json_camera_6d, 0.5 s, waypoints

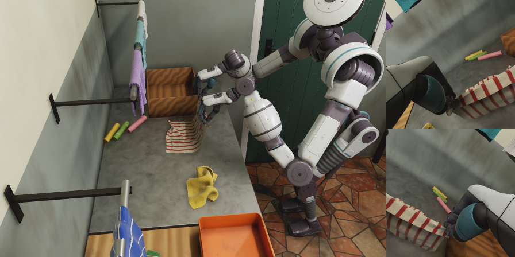R 37 -184 1759, -29 78 55, -95 -18 -24, 0, tips 19 48 154, 30 61 154, 6 60 154. L 57 -45 1577, -28 78 56, 96 16 25, 0, tips 21 -47 153, 26 -64 155, 6 -61 154. Base. Camera 1913, -1 -80 -60
{"right": {"position": [0.037, -0.184, 1.759], "rotation": [0.089, 0.597, -0.797, -0.952, -0.184, -0.244], "gripper": 0.000, "thumb": [0.019, 0.048, 0.154], "index": [0.030, 0.061, 0.154], "middle": [0.006, 0.060, 0.154]}, "left": {"position": [0.057, -0.045, 1.577], "rotation": [-0.105, -0.599, 0.794, 0.956, 0.160, 0.247], "gripper": 0.000, "thumb": [0.021, -0.047, 0.153], "index": [0.026, -0.064, 0.155], "middle": [0.006, -0.061, 0.154]}, "base": [0.000, 0.000, 0.000]}

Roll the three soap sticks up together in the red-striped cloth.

{"right": {"position": [0.103, -0.134, 1.805], "rotation": [0.092, 0.597, -0.797, -0.974, -0.112, -0.197], "gripper": 0.000, "thumb": [0.024, 0.075, 0.143], "index": [0.029, 0.045, 0.148], "middle": [0.007, 0.053, 0.150]}, "left": {"position": [0.125, 0.005, 1.624], "rotation": [-0.103, -0.591, 0.800, 0.977, 0.090, 0.192], "gripper": 0.000, "thumb": [0.024, -0.072, 0.144], "index": [0.029, -0.046, 0.147], "middle": [0.007, -0.055, 0.150]}, "base": [0.000, 0.000, 0.000]}
